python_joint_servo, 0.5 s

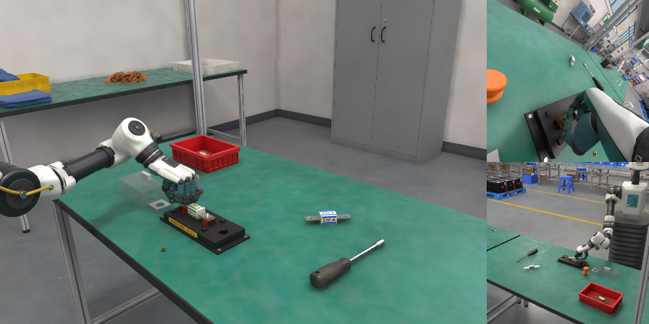R joints 41 -5 54 -47 -83 73, 597 -300 44, -3 -13 -99, 34 -93 11, 0, tips 17 37 106, 18 57 109, 7 45 65, -10 42 58, -22 41 52. Torso joints 351. Base. Camera -121 -950 513, 78 51 -35, 53 -84 -4
arm.servo_j([0.708, -0.087, 0.938, -0.818, -1.456, 1.282])
arm.gripper.move(0.000)
arm.move_thumb(0.017, 0.037, 0.106)
arm.move_index(0.018, 0.057, 0.109)
arm.move_middle(0.007, 0.045, 0.065)
arm.move_ring(-0.010, 0.042, 0.058)
arm.move_little(-0.022, 0.041, 0.052)
torso.move(0.351)
base.move(0.000, 0.000, 0.000)

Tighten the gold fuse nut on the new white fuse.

arm.servo_j([0.580, -0.033, 1.221, -0.568, -1.293, 0.688])
arm.gripper.move(0.004)
arm.move_thumb(0.017, 0.034, 0.106)
arm.move_index(0.018, 0.060, 0.109)
arm.move_ring(-0.010, 0.041, 0.058)
arm.move_little(-0.021, 0.041, 0.052)
